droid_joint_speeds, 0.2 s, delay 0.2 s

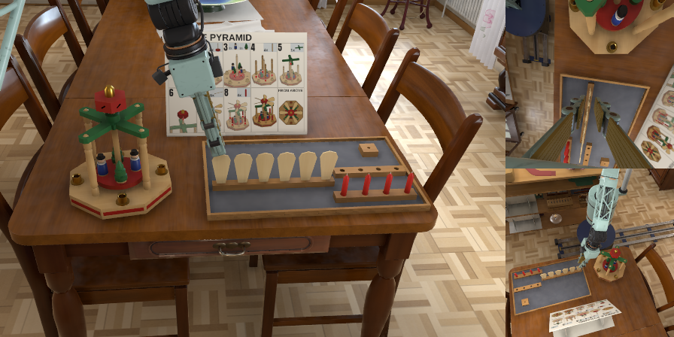R joints 26 33 110 -26 32 85, 671 -396 904, 1 -26 -97, 100 2 0, 25. Torso joints 34. Base. Camera -358 -345 1544, 82 -11 -57, -11 -99 4

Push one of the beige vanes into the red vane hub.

[0.01, 0.03, 0.06, -0.12, -0.13, 0.07, 0.86, 0.000, 0.000, 0.000, 0.00]
